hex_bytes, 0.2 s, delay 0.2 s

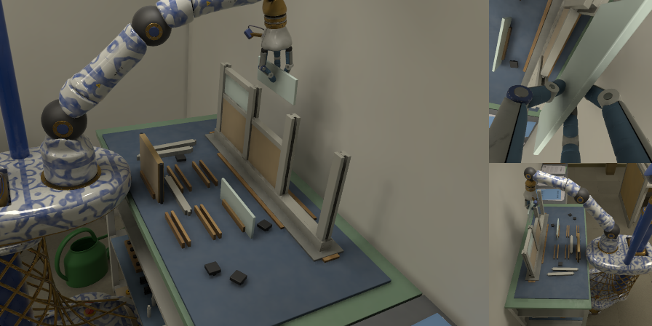R 136 434 1218, 18 98 9, 88 -20 44, 1, tips 0 -15 146, 5 3 145, -4 3 145. Base. Camera 818, 5 51 86, 100 -9 0

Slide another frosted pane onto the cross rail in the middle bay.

8047EF84E85A83F81EBA2800800800800800800800800800800800800
